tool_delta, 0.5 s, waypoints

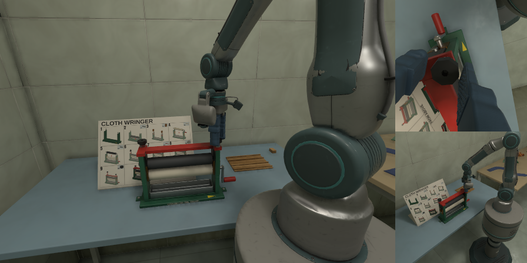R 57 244 593, 0 100 0, -45 0 -89, 42. Base. Camera 481, -1 33 95, 100 2 0

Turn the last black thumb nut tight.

R518488500500500367500
